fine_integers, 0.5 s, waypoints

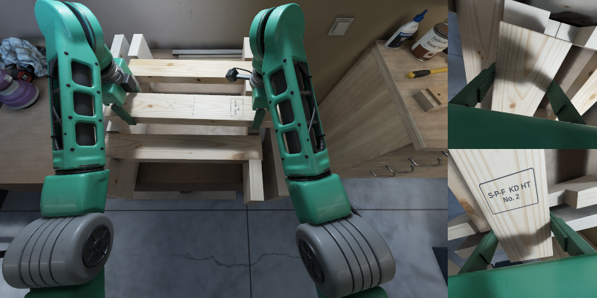R 562 -91 179, 0 -1 -100, 100 -2 0, 89. L 570 284 179, 0 0 -100, 100 -2 0, 89. Base. Camera 256 1 634, 37 1 -93, 2 -100 0
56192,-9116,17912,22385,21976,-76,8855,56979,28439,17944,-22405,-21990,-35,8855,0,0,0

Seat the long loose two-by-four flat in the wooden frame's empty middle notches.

56224,-9127,18074,22394,21973,-52,7899,56988,28363,18036,-22460,-21889,-81,7899,-71,3766,1
